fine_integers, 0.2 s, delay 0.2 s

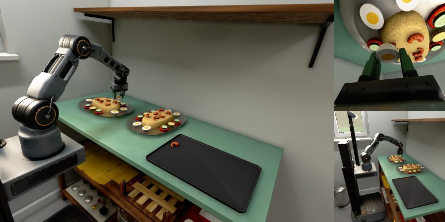R 590 147 106, 11 32 -94, -94 34 1, 42. Base. Camera -201 -759 495, 78 50 -38, 57 -82 8
59025,14650,10599,-16327,23371,2877,4199,0,0,0

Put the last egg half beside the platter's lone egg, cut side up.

59842,26292,10586,-18291,21947,3226,4088,8,0,4
